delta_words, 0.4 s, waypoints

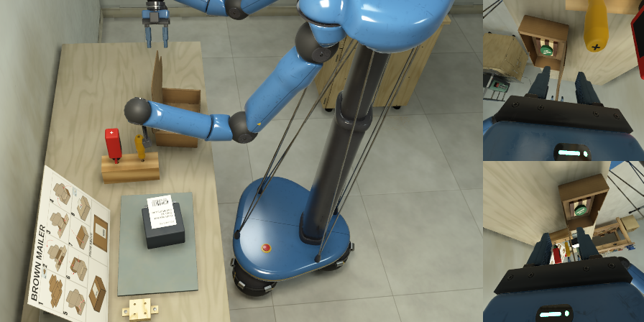R -222 1237 1518, 7 79 -61, 100 -8 1, 50. L -210 1239 1147, 3 79 62, -100 3 1, 50. Base. Camera 1463, 6 78 62, 100 -7 0

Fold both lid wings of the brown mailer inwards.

R right 9 down 16 near 10 close 24 L down 16 away 12 tipaway 0 close 24 B500501500
